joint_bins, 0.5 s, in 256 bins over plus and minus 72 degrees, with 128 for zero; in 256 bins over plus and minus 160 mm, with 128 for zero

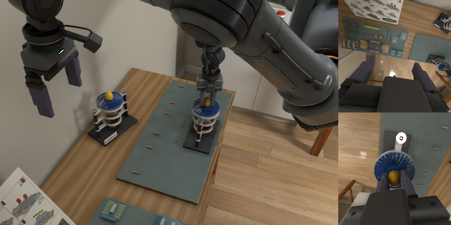R joints 78 44 -108 123 -71 -22 57, 327 -192 216, 0 0 -100, 94 33 0, 31. L joints 143 30 -145 75 -84 47 115, 540 374 625, 0 0 -100, 0 -100 0, 94. Torso joints 775. Base. Camera 180 779 1042, 22 -70 -68, -95 -32 3

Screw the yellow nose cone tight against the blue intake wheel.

127 128 129 128 127 127 231 70 128 128 128 128 128 128 128 255 128 128 128 128
